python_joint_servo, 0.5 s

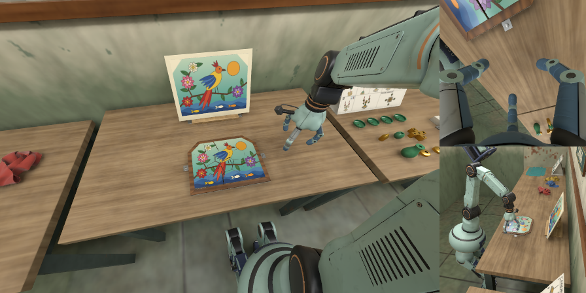R joints 21 -3 116 5 58 31, 336 -126 128, 0 0 -100, 59 -81 0, 90, tips 0 -53 146, 46 27 147, -46 26 147. Torso joints 172. Base. Head -10 55. Camera 50 197 561, 57 -10 -82, -17 -98 0
arm.servo_j([0.368, -0.058, 2.018, 0.082, 1.004, 0.537])
arm.gripper.move(0.090)
arm.move_thumb(0.000, -0.053, 0.146)
arm.move_index(0.046, 0.027, 0.147)
arm.move_middle(-0.046, 0.026, 0.147)
torso.move(0.172)
base.move(0.000, 0.000, 0.000)
head.move(-0.176, 0.958)

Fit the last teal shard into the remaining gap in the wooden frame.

finish()
